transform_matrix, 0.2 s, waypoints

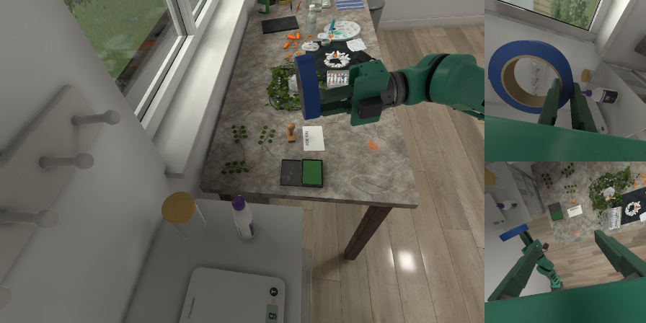R 608 8 1431, 0 0 -100, 0 -100 0, 104. L 613 230 1174, 98 19 -12, -12 -2 -99, 19. Base. Camera 623 617 1522, 21 -57 -79, -98 -16 -14
right matrix: 1.000 0.000 0.000 0.608 0.000 -1.000 0.001 0.008 0.000 -0.001 -1.000 1.431; gripper: 0.104
left matrix: 0.189 -0.116 0.975 0.613 -0.982 -0.022 0.188 0.230 0.000 -0.993 -0.118 1.174; gripper: 0.019
base: 0.000 0.000 0.000

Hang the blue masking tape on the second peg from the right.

right matrix: 1.000 0.000 0.000 0.608 0.000 -1.000 0.000 0.008 0.000 0.000 -1.000 1.430
left matrix: 0.189 -0.108 0.976 0.618 -0.982 -0.021 0.188 0.238 0.000 -0.994 -0.110 1.182; gripper: 0.010
